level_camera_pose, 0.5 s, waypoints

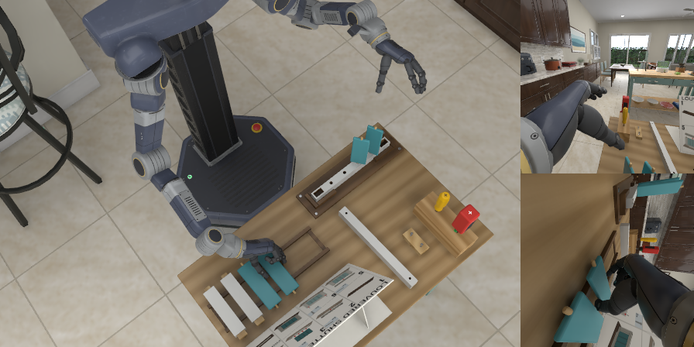R -97 1753 484, 45 70 -56, 78 0 63, 36, tips 15 12 124, 15 82 126, 6 43 75, -10 40 67, -22 39 59. L 269 1416 886, 3 63 -78, -83 44 33, 96, tips 15 12 123, 21 -106 124, 4 -106 125, -13 -107 122, -28 -104 102. Base. Camera 1779, -7 91 41, 100 8 0
R476938371545570444578500563036t500500500i500500500m500500500r500500500l500500500 L567854471503563422417544533096t500500500i500500500m500500500r500500500l500500500 B500500500

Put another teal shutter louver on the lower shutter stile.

R476939371545570444578500562015t500509499i500492499m500500499r500500499
